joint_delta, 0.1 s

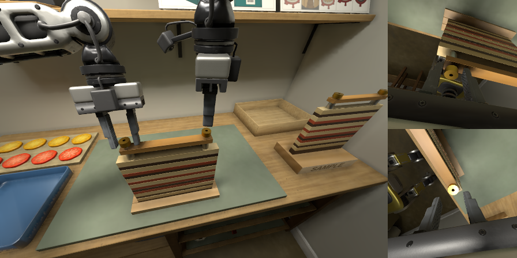R joints 139 17 -112 96 -44 83 163, 373 -32 353, 0 0 -100, 99 -11 0, 40. L joints 118 44 -99 108 -51 98 79, 341 155 303, -28 -7 -96, 24 -97 0, 36. Torso joints 466. Base. Head 0 38. Camera 127 0 502, 79 0 -61, 0 -100 0

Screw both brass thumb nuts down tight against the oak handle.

R500500500501500500500500 L514506503531471484519500 B500500500
